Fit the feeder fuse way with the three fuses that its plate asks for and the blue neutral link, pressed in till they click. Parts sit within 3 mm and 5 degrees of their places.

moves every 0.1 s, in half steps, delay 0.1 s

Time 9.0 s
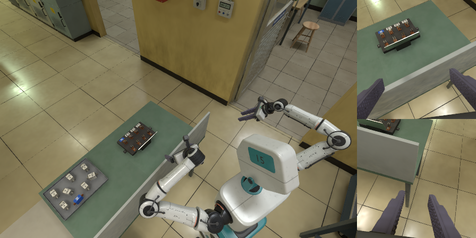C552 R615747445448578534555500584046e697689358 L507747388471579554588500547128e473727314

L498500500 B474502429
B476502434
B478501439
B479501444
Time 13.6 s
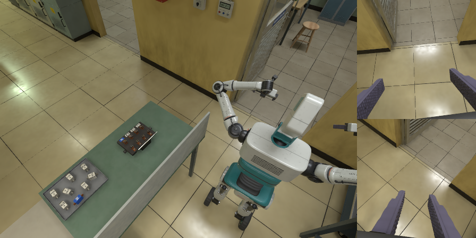C552 R760747434505579562600500492046e724689325 L658747501534579551583500445128e574727496

B530501522
R500500502 B533500525
B536500528
L500500502 B538501530
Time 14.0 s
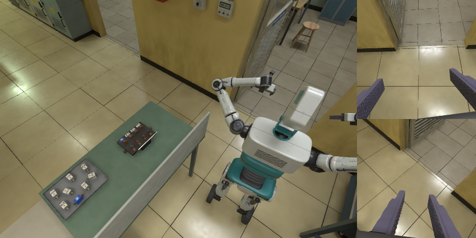C552 R763747455501579562600500499046e736689343 L656747515530579554587500451128e573727503

B541502532
B544502534
B547501536
B550501538
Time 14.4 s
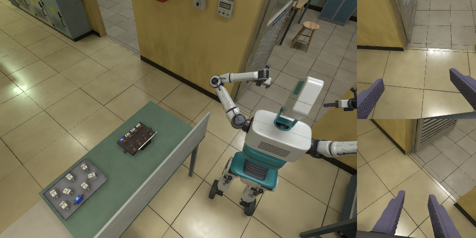C552 R764747484494579562600500509046e749689370 L652747532524579557592500460128e571727512

B552502540
B555503542
R498500502 B557503544
B559502546
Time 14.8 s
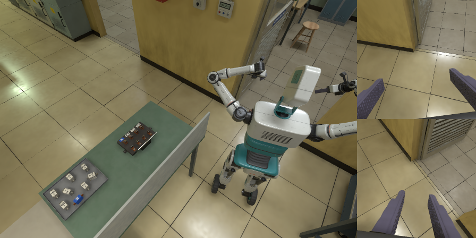C552 R763747515488579561598500520046e758689395 L645747551518579559596500471128e568727520

B561502547
B563503549
B565503550
B567503551
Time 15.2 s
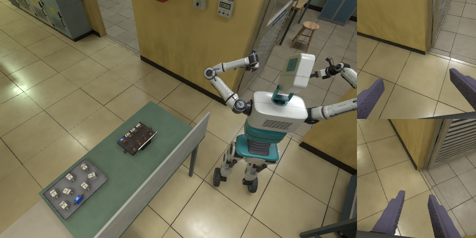C552 R754747560478579558593500536046e770689447 L632747576508579561599500487128e560727535

B569503553
B570504554
R498500502 L498502500 B571504555
B572504556
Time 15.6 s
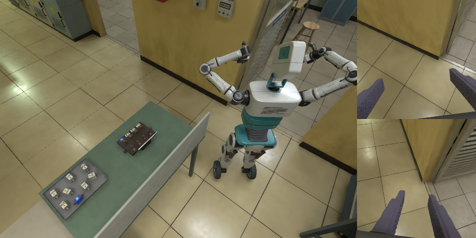C552 R738747604469579553586500551046e772689494 L615747599498579561600500503128e550728546

L498500500 B573504557
B574504557
B575504558
B576504558
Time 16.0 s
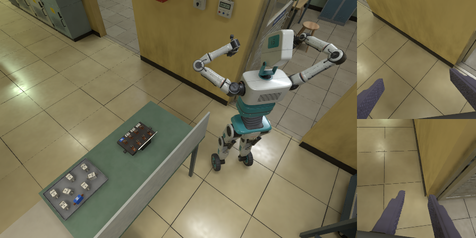C552 R717747641461579548577500563046e769689531 L596747618489579560598500518128e542728554

B576504558
B576504559
B576504559
B576504559
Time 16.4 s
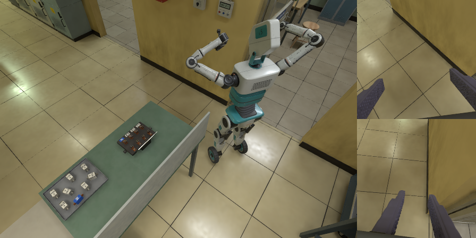C552 R681747684452579539563500578046e751689594 L567747638477579557593500538128e525728566

B576504559
B576504559
B575504558
B575504557
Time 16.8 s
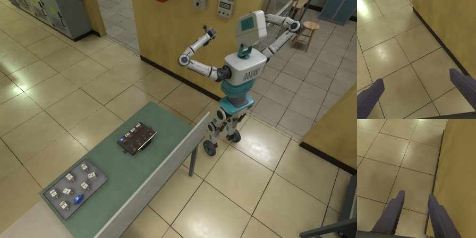C552 R642747716446579530548500588046e727689639 L539747650467579552584500554128e510728572

B574504557
B573504557
B572504556
B571503554
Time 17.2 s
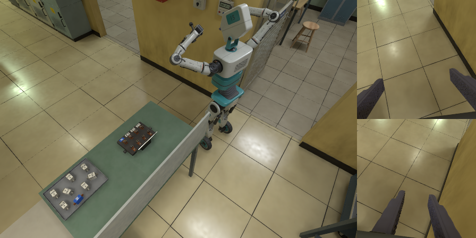C552 R599747740442579520532500595046e697689679 L509747657458579545574500567128e494728575

B569503553
B568503552
B566503551
B564503550
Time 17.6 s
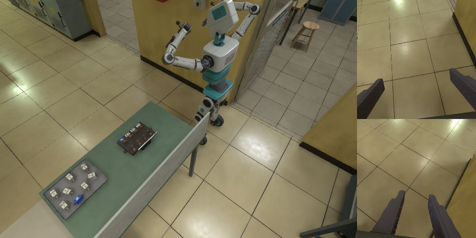C552 R557747755439579511517500599046e663689711 L481747659452579538562500578128e480728576

B562503549
B561503547
B559502545
B556502543
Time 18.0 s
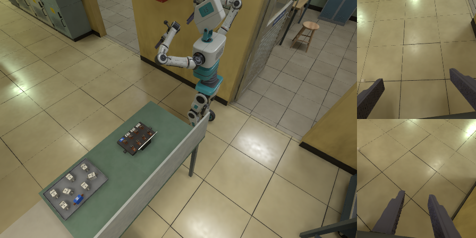C552 R517747763438579502503500600046e629689734 L456747657447579531550500586128e467728574

B554502542
B551502540
B549502537
B546502535
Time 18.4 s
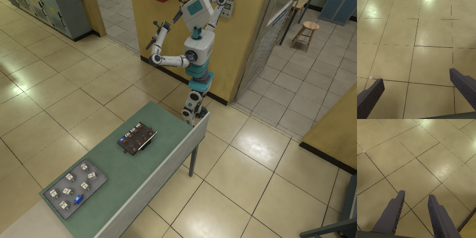C552 R487747765439579495492500600046e605689747 L438747653444579525541500591128e458728572

B543501534
B540501532
B538501529
R502500500 B535501526
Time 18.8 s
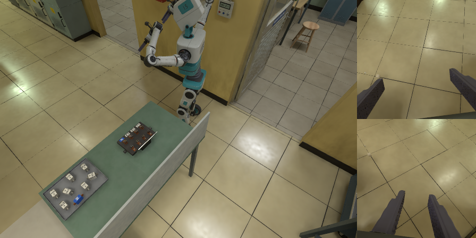C552 R456747764439579488481500598046e571689760 L419747647441579519530500595128e448728568

L500500500 B532500524
B528500522
R502498500 B525501519
B522501517
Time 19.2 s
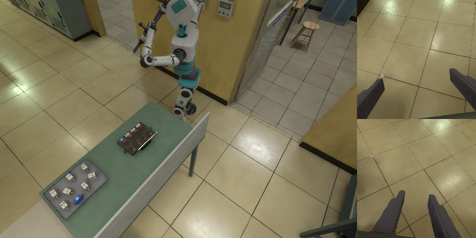C552 R437747761440579484474500597046e552689765 L408747642440579514524500597128e442728565

R502498500 L500500500 B519500514
B515500512
B511500509
B508500507
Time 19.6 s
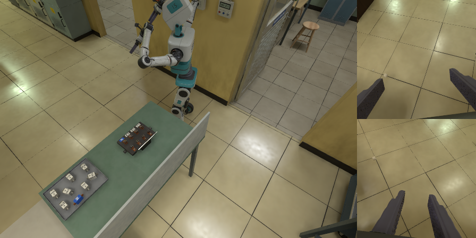C552 R428747760441579482471500596046e544689767 L403747640440579512520500598128e439727564

B505500504
hold
hold
hold
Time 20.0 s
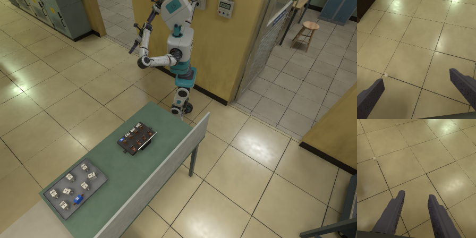C552 R425747759441579482470500595046e540689768 L401747639440579512519500598128e438727564

hold
hold
hold
B506500505
B515500514
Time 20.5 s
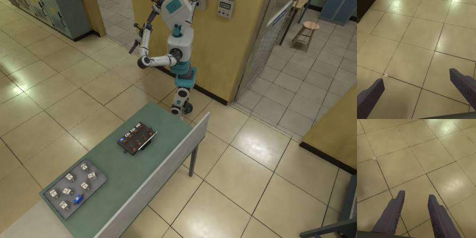C552 R425747759441578481470500595046e539689768 L402747638439579512519500598128e438727563

B526501524
B535501533
R494502497 L496502497 B543501541
B551502547
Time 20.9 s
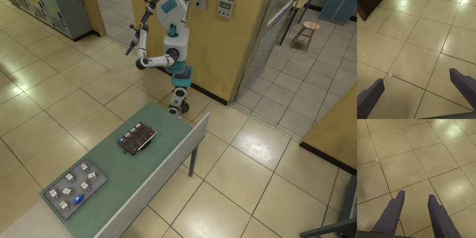C552 R402747751443579476461500592046e515689771 L390747629439579506510500600128e434728558

B557503553
B562503558
L498502498 B565504562
B567504563
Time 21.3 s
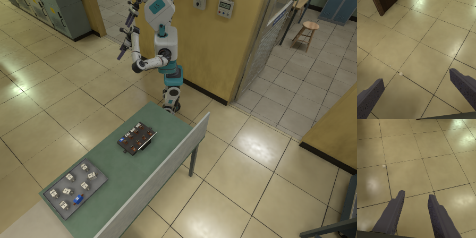C552 R368747736447579468448500585046e483689773 L375747613439579497495500600128e430728551

B568504563
B567504563
B564504561
B560503557
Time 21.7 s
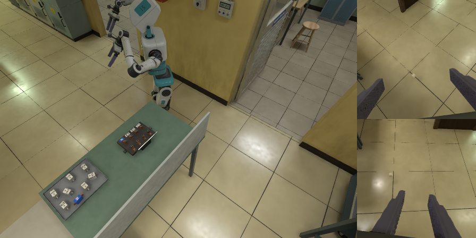C552 R328747708455579458432500573046e434689766 L358747589440579485476500597128e424728539

B555503551
B548502545
B540502538
B531501530
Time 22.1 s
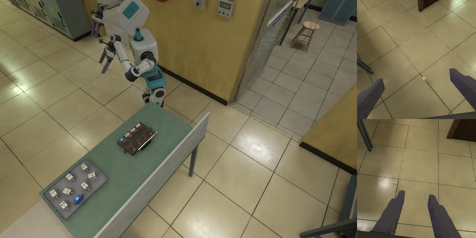C552 R299747679462579452421500561046e389689752 L348748566444579476460500592128e421728526

R504498503 L502498502 B522500520
B512500511
R503498504
hold
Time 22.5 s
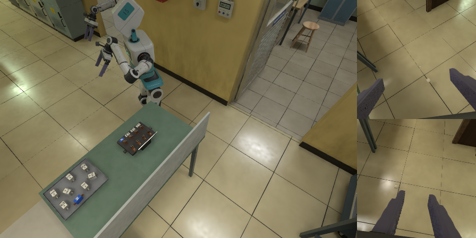C552 R292747671464579450419500558046e379689747 L346747561445579473457500590128e421728523

hold
hold
R496502499
hold
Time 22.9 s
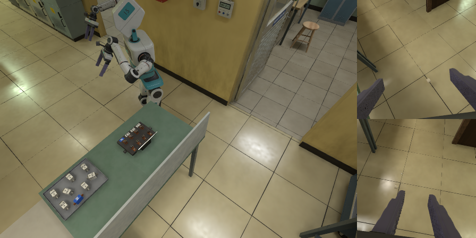C552 R293747672464579450419500558046e380689748 L346747561445579473457500590128e421728523

hold
hold
B503500504
B509500511
B516500520
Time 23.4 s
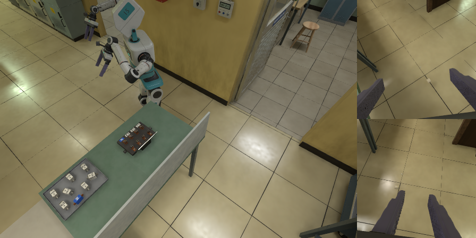C552 R292747670464579449418500558046e379689747 L347747560445579473456500590128e421728523

B524501529
L498502498 B531501537
R499502496 B537501545
B542502552
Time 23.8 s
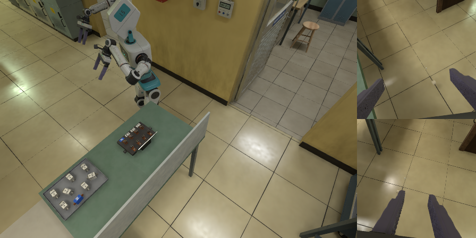C552 R280747649470579446412500548046e356689735 L346747546448579467446500584128e425728517

L500500498 B547503559
R501500496 B552503565
B556504570
L500502498 B560504573
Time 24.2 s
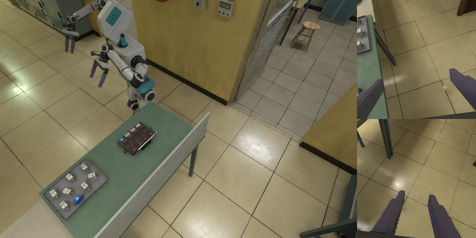C552 R264747609481579441405500530046e323689708 L349747521456579457431500572128e432728508

B562504577
B564505580
B565505582
B566505582
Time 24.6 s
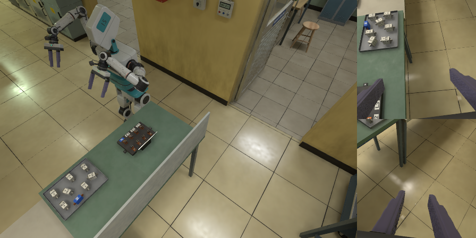C552 R256747557496579439400500506046e289689667 L360747492467579448416500554128e444728499

B566505581
B565505580
B563505578
R502498500 B560504575
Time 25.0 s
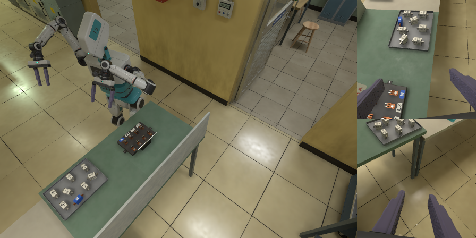C552 R261747504511579439402500482046e266689619 L377747466481579442405500532128e457728493

B557504571
B553503566
B549503560
B543502554
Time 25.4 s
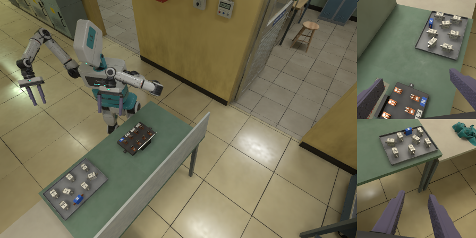C552 R275747462523579443407500463046e257689575 L397747448493579439401500512128e469728491

B538502547
L500498502 B532501539
B525501531
R497500504 L498500502 B518500523
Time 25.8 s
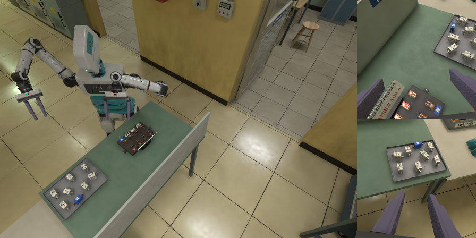C552 R287747437530579446413500451046e255689548 L410747439500579439400500499128e476728491

B511500514
R497498504 L498498502 B504500506
B500500507
B500500517
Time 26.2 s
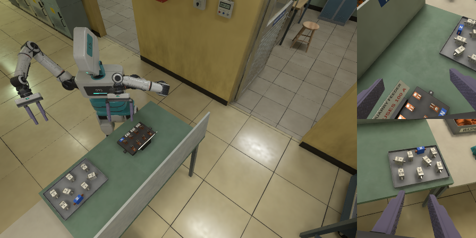C552 R290747433531579447414500449046e255689543 L413747437502579439400500497128e477728491

B500500531
B500500544
R502500498 B500500554
R502500500 L502500502 B501500562
